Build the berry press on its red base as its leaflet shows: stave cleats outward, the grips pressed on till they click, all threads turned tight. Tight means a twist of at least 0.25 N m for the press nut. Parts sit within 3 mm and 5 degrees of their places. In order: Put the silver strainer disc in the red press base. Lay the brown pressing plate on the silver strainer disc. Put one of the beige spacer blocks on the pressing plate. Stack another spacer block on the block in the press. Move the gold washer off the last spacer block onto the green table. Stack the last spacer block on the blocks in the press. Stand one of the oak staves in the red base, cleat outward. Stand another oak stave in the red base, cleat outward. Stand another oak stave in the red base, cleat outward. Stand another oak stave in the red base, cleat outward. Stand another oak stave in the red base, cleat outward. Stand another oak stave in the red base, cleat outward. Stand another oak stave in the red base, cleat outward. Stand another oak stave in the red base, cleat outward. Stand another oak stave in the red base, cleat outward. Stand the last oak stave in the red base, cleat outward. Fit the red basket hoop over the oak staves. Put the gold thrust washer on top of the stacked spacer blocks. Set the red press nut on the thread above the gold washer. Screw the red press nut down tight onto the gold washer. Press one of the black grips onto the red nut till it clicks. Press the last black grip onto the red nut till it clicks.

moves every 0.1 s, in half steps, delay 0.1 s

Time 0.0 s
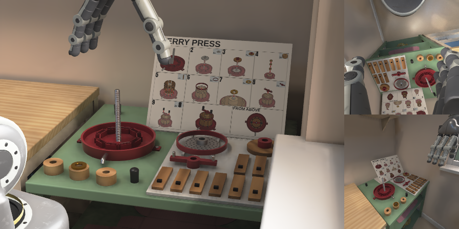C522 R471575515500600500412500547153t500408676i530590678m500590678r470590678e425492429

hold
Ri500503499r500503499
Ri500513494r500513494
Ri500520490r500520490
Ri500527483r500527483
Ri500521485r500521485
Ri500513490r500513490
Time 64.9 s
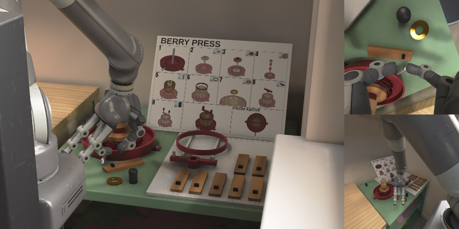C522 R459667587488599510414495449017t500479658i530625657m500519660r470625656e404529552

R495516497500508500500
hold
hold
R500506500500498500500t500503500m500498500
R500512500t500506500m500495500
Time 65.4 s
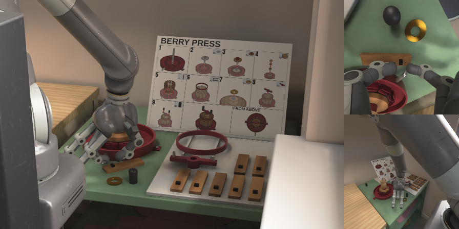C522 R459670586489599510413495452016t500479658i530625657m500519660r470625656e403531553

R502512501
R500510500t500504500m500495500
R500506500t500503500m500495500
R500504500t500503500m500495500
Rt500504500m500495500
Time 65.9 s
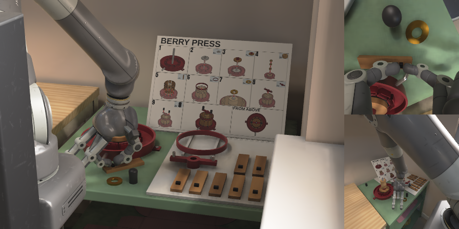C522 R459672586489599510413495452003t500485658i530625657m500511660r470625656e404532555

Rt500504500m500499500
Rt500500499i500499501m500497498r500498502
Rt500501498i500496504m500496497r500494505
Ri500493506r500493506
Rt500502499i500493506m500495499r500492506
Ri500494505r500492506
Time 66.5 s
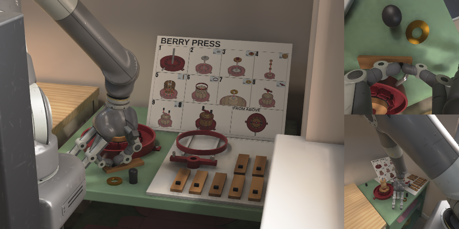C522 R459672586489599510413495452001t500486658i530619662m500510660r470618662e404532555

R501500498500502500500r500492506
R501496494500508500500i500497502m500496498r500493505
R503492490500514500500r500493505
R504492486500522500500
R507498481500528500500t500503498i500497502
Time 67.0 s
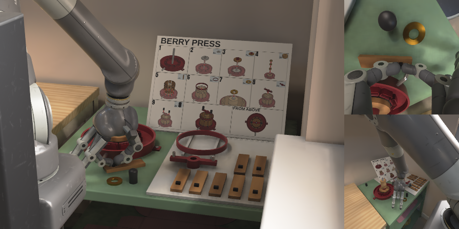C522 R459671584490599511408495461001t500486658i530614666m500509660r470607670e402531553

R507504481500526500500i500496503
R504506486500520500500
R502504492500512500500
R501502498
hold
